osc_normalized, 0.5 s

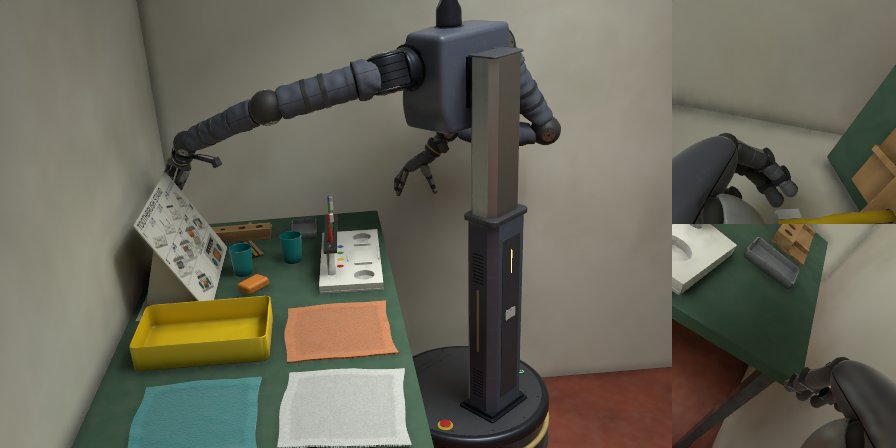R 249 -60 78, 0 0 -100, 71 70 0, 96, tips 15 -12 123, 21 106 124, 4 106 125, -13 107 122, -28 104 102. L 664 586 174, 30 36 -88, -77 64 0, 34, tips 15 -22 125, 23 -71 126, 6 -71 126, -10 -40 66, -21 -39 60. Base. Camera -1300 1572 906, 71 -59 -38, -66 -75 -7

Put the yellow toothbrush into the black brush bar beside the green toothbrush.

[0.000, 0.000, 0.000, 0.000, 0.000, 0.000, -1.00, 0.000, 0.000, 0.000, 0.000, 0.000, 0.000, 0.000, 0.000, 0.000, 0.000, 0.000, 0.000, 0.000, 0.000, 0.000, 0.000, 0.000, 0.000, 0.000, 0.000, 0.000, 0.69, 0.001, -0.067, 0.000, 0.001, 0.062, -0.002, 0.000, 0.065, 0.001, 0.000, 0.000, 0.000, 0.000, 0.000, 0.000, 0.000, 0.000, 0.000]
